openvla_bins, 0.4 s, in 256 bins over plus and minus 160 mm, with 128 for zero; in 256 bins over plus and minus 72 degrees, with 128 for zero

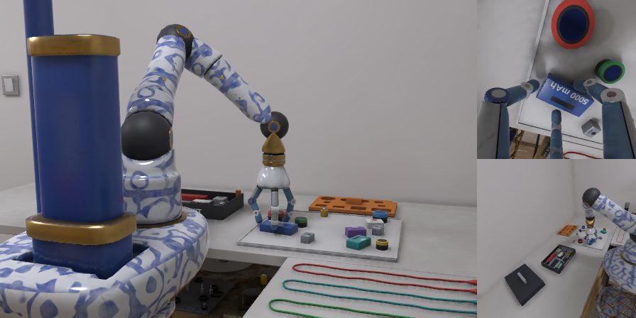R 91 163 1347, -1 99 14, 87 8 -48, 62, tips 0 -39 147, 34 20 147, -34 19 146. Base. Camera 401, -1 -99 -15

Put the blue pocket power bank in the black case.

128 132 128 128 129 128 90 128 131 128 123 125 128 132 126 128 128 128 128
